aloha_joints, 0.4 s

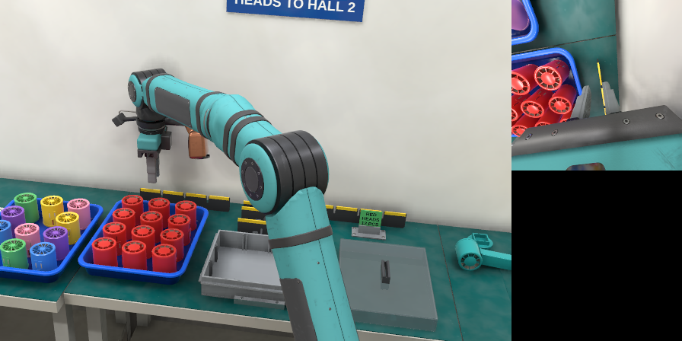R joints -20 27 72 -1 80 125, 873 299 87, 3 -1 -100, 97 -25 3, 22. Camera -534 341 806, 87 -18 -45, -18 -98 4
[-0.356, 0.464, 1.252, -0.016, 1.398, 2.182, 0.20]

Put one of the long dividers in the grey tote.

[-0.353, 0.474, 1.262, -0.014, 1.370, 2.244, 0.20]
